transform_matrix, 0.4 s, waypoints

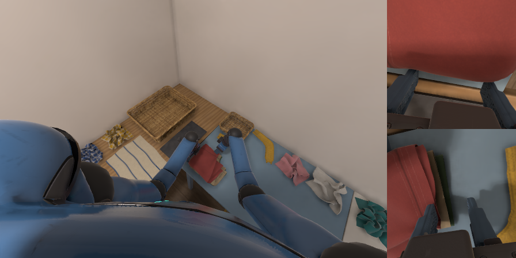R 537 -36 837, 2 24 -97, 90 -43 -9, 46. L 460 127 816, 0 -1 -100, -90 43 0, 94. Base. Camera 99 19 1690, 54 15 -83, 27 -96 0
right matrix: 0.438 0.899 0.018 0.537 0.871 -0.429 0.240 -0.036 0.223 -0.090 -0.971 0.837; gripper: 0.046
left matrix: -0.432 -0.902 0.003 0.460 -0.902 0.432 -0.005 0.127 0.004 -0.005 -1.000 0.816; gripper: 0.094
base: 0.000 0.000 0.000

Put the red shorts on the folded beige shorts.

right matrix: 0.437 0.899 0.021 0.530 0.872 -0.429 0.237 -0.049 0.222 -0.085 -0.971 0.867; gripper: 0.060
left matrix: -0.436 -0.900 -0.007 0.460 -0.900 0.436 -0.013 0.126 0.014 0.000 -1.000 0.815
